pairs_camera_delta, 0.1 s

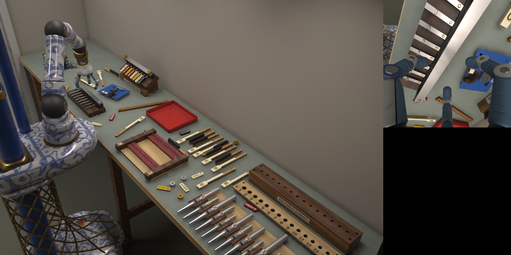R -586 -234 2209, 4 79 61, 79 -40 47, 72, tips 0 -44 143, 38 22 142, -38 22 142. Base. Camera 1153, -2 -82 -57

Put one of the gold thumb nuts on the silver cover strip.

grip=+69 thumb thumb_x=+0 thumb_y=-37 thumb_z=+5 index index_x=+32 index_y=+19 index_z=+5 middle middle_x=-32 middle_y=+18 middle_z=+5 | base forward=+0 left=+0 turn_left=+0.0
